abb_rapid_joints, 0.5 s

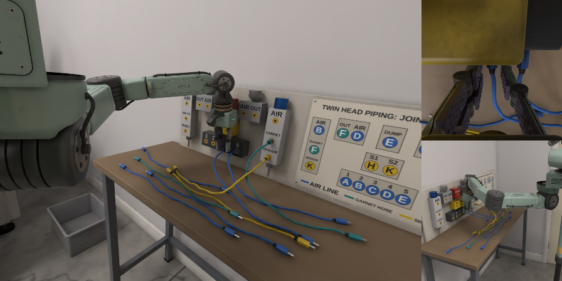R joints -56 97 80 98 -90 -90 -43, 790 59 105, 21 0 -98, 0 -100 0, 24. Torso joints 618. Base. Camera 166 -353 353, 76 58 -29, 63 -77 8
MoveAbsJ [-55.8,97.1,80.3,97.7,-89.9,-89.8,-42.8], vmax, fine, tool0;
g_MoveTo 23.6;
Set_torso [617.8];
Set_base [0.0,0.0,0.0];

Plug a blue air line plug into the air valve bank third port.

MoveAbsJ [-66.1,98.5,76.1,106.5,-93.7,-91.9,-43.7], vmax, fine, tool0;
